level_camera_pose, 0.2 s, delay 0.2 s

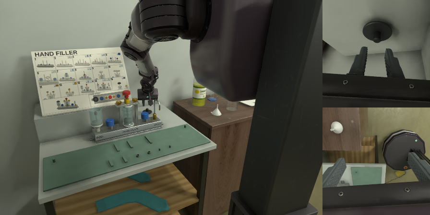R 429 169 1003, 0 100 -1, 54 -1 -84, 110. L -80 470 1179, -8 82 57, -99 0 -13, 30. Camera 531, 0 39 92, 100 -1 0
R607542501500600499554499416110 L480617545492582557401500487030

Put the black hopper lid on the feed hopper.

R607542501500600499555499416110 L480621545492582557401500487030
